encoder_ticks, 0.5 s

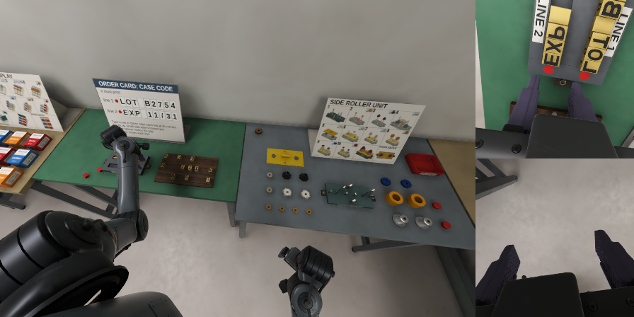R joints -1 10 -36 114 24 -109 13, 350 -100 922, 0 0 -100, 0 -100 0, 94. L joints 1 17 57 89 33 -106 35, 211 686 923, 0 0 -100, 81 59 0, 37. Torso joints 548. Base. Head 42 59. Camera 211 46 1666, 39 35 -85, 67 -74 0
2032,2166,1640,3348,2323,813,2200,94,2055,2244,2702,3055,2425,845,2446,37,548,0,0,2048,2526,2714

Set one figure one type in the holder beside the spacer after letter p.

2031,2165,1640,3348,2324,813,2200,94,2033,2195,2486,3159,2481,817,2628,37,548,0,0,2048,2524,2714
